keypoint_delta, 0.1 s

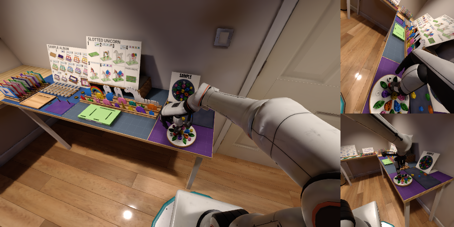R 5 545 421, -1 100 0, -86 -1 51, 19, tips 21 38 177, 21 94 178, 9 62 106, -14 57 93, -30 56 84. Camera 611, 0 71 70, 100 0 0

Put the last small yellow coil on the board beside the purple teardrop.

R496499533507499499494499503t500496500i499505500m500500500r500500499l500500500
